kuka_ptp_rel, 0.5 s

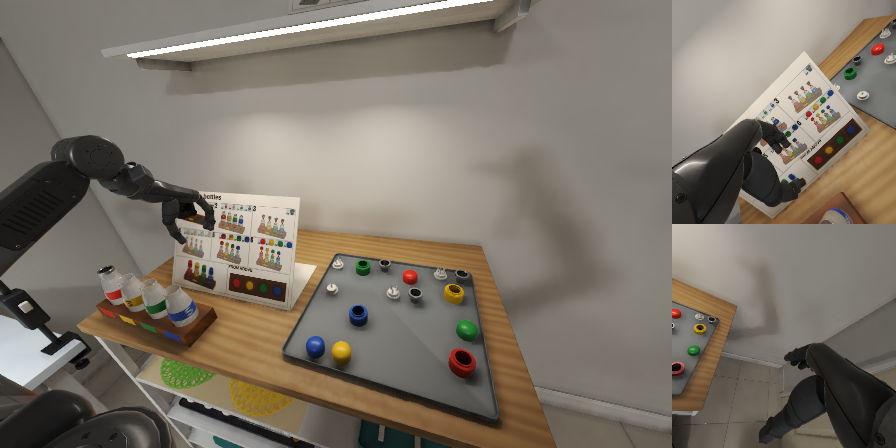R joints 123 35 -60 97 84 -115 58, 447 -157 408, 0 0 -100, 100 0 0, 96, tips 15 -12 123, 21 106 124, 4 106 125, -13 107 122, -28 104 102. L joints 86 116 -54 95 101 -79 -6, 275 635 243, 0 0 -100, -98 -20 0, 50, tips 15 -14 124, 24 -79 126, 6 -80 126, -10 -40 66, -22 -39 59. Torso joints 216. Base. Camera 123 61 509, 65 58 -49, 63 -77 -7

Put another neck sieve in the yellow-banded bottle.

L: PTP_REL {A1 -3.19, A2 -10.66, A3 3.73, A4 7.99, A5 -2.11, A6 1.27, A7 6.95}
L: GRIP(50.2)
